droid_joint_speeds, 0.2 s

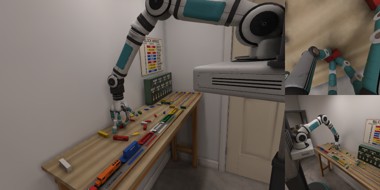R joints -27 61 83 0 36 2, 593 272 20, 0 0 -100, 91 42 0, 15, tips 0 -17 147, 112 -37 129, 9 12 147, -8 12 147, -113 -37 129. Torso joints 822. Base. Camera -109 619 370, 78 -57 -24, -60 -79 -9

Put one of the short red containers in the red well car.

[0.00, -0.01, 0.00, 0.00, 0.01, 0.00, 1.00, 0.000, 0.009, 0.005, -0.010, 0.005, 0.010, -0.005, -0.007, 0.003, -0.001, -0.001, 0.006, 0.017, 0.002, 0.017, 0.000, 0.000, 0.000, 0.00]
